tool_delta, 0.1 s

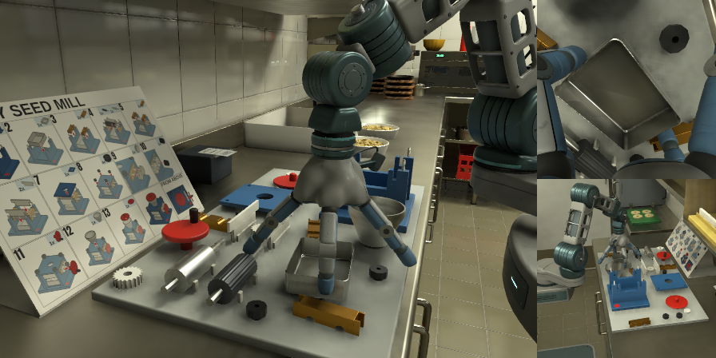R 89 301 569, 0 100 0, -15 0 -99, 118, tips 0 -68 157, 117 0 144, 0 69 157, -116 0 145. Base. Camera 1199, 0 30 95, 100 -1 0

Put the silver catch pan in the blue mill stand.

R501499485500500501485t500512500i493500505m500482500r507500505 B500500500
